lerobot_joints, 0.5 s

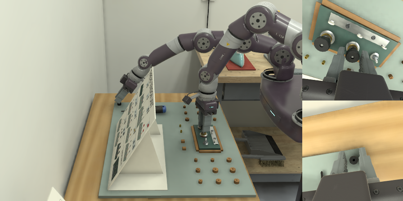R joints 11 73 9 40 16 23 -24, 746 -292 46, 59 0 -81, 1 -100 0, 27. L joints -29 22 33 96 -1 28 -135, 387 6 71, 1 0 -100, -26 97 0, 31. Torso joints 704. Base. Camera 604 1219 781, -1 -90 -44, -100 1 0
{"right_j1.pos": 10.6, "right_j2.pos": 73.0, "right_j3.pos": 9.1, "right_j4.pos": 39.8, "right_j5.pos": 16.1, "right_j6.pos": 23.4, "right_j7.pos": -23.8, "right_grip.pos": 28, "left_j1.pos": -29.5, "left_j2.pos": 22.3, "left_j3.pos": 33.1, "left_j4.pos": 95.8, "left_j5.pos": -0.9, "left_j6.pos": 28.1, "left_j7.pos": -134.6, "left_grip.pos": 33, "t1.pos": 704.3, "forward.pos": 0.0, "left.pos": 0.0, "turn_left.pos": 0.0}

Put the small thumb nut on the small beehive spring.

{"right_j1.pos": 10.5, "right_j2.pos": 74.9, "right_j3.pos": 9.1, "right_j4.pos": 38.7, "right_j5.pos": 16.7, "right_j6.pos": 22.6, "right_j7.pos": -24.4, "right_grip.pos": 28, "left_j1.pos": -29.6, "left_j2.pos": 22.3, "left_j3.pos": 33.1, "left_j4.pos": 95.9, "left_j5.pos": -0.9, "left_j6.pos": 28.2, "left_j7.pos": -134.4, "left_grip.pos": 34, "t1.pos": 704.3, "forward.pos": 0.0, "left.pos": -0.1, "turn_left.pos": 0.0}
